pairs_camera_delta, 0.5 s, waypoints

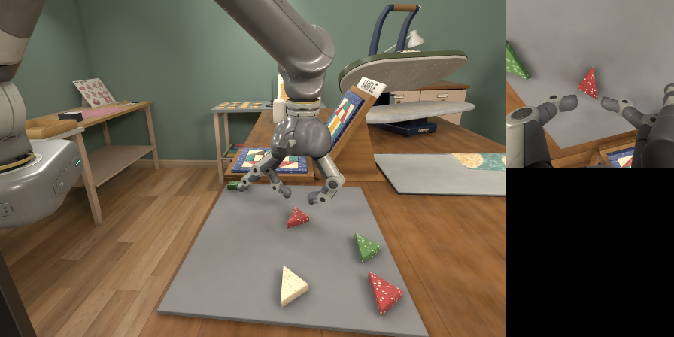R 97 62 615, 2 93 37, -86 -18 49, 37, tips 0 -31 158, 30 124 157, 0 29 160, -30 124 157. Base. Camera 340, -4 -93 -36

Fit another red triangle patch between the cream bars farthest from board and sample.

position x=+2 y=+21 z=-3 rotation rx=-0.5 ry=-12.5 rz=-4.7 grip=-1 thumb thumb_x=+0 thumb_y=+0 thumb_z=+0 index index_x=+0 index_y=+0 index_z=+0 middle middle_x=+0 middle_y=+0 middle_z=+0 ring ring_x=+0 ring_y=+0 ring_z=+0 | base forward=+0 left=+0 turn_left=+0.0
